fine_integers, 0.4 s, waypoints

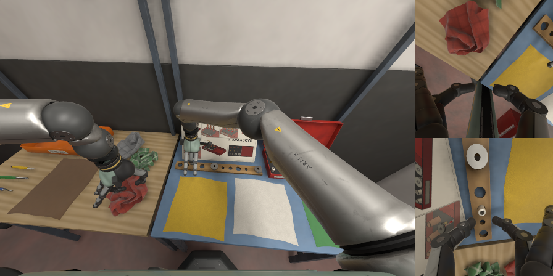R 571 76 75, -11 0 -99, -99 6 11, 29, tips 0 -24 145, 23 103 129, 0 23 146, -23 103 129. L 361 276 193, 0 1 -100, 44 -90 -1, 28, tips 0 24 129, 23 -102 129, 0 -22 131, -23 -103 129. Base. Head 0 45. Camera 136 4 670, 70 0 -71, 0 -100 0
57119,7600,7483,20950,-22354,-1138,2882,0,-2399,14470,2303,10271,12888,0,2253,14648,-2303,10269,12915,36135,27574,19340,-30528,-7093,-10,2817,0,2398,12867,2303,-10229,12939,0,-2189,13097,-2303,-10275,12899,0,0,0,3,7855

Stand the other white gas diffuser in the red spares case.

57163,7605,6227,20972,-22394,-1127,2946,0,-2468,14463,2303,10193,12937,0,2264,14642,-2303,10265,12928,36175,27502,19346,-30515,-7089,-9,2825,0,2461,12947,2303,-10221,12947,0,-2176,13102,-2303,-10299,12938,1,1,-4,2,7852
